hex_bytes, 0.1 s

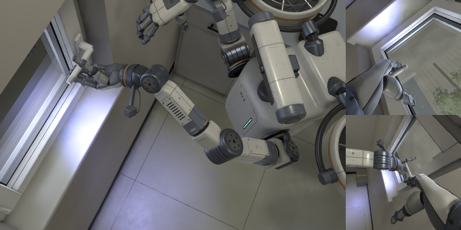R 52 865 532, 0 100 0, -94 0 -35, 96, tips 15 -12 123, 21 106 124, 4 106 125, -13 107 122, -28 104 102. L -182 917 445, -92 -25 30, 25 -97 -2, 94, tips 15 7 124, 20 -103 125, 4 -101 126, -13 -102 122, -28 -101 104. Camera 2603, 8 94 33, 100 -9 0

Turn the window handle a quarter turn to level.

8008008008008008000008008008008008008008008008008008008008008008007FB7FD8008008008002B88017DF7FE8087C67FE80082180080081B7FA80081A80B
